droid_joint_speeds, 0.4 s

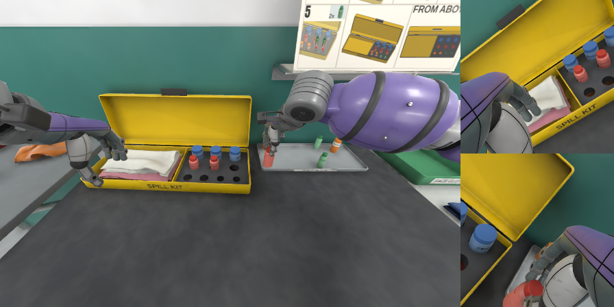R joints 125 44 -86 108 -122 78 -117, 588 -127 129, 3 -3 -100, 100 5 3, 17, tips 15 28 124, 25 59 126, 6 61 125, -11 44 55. L joints 129 79 -73 136 -103 85 -124, 434 252 192, 0 0 -100, -100 1 0, 60, tips 15 -9 124, 21 -84 125, 4 -84 125, -13 -85 121. Torso joints 340. Base. Head 0 38. Camera 197 0 413, 79 0 -62, 0 -100 0

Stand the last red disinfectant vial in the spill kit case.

[-0.02, -0.48, -0.01, -0.24, -0.06, 0.00, 0.01, 0.98, 0.000, 0.000, 0.000, 0.000, 0.000, 0.000, 0.000, 0.000, 0.000, 0.000, 0.000, 0.000, 0.00, 0.00, 0.00, 0.00, 0.00, 0.00, 0.00, 0.37, 0.000, 0.000, 0.000, 0.000, 0.000, 0.000, 0.000, 0.000, 0.000, 0.000, 0.000, 0.000, 0.000, 0.000, 0.000, 0.000, 0.00, 0.00]
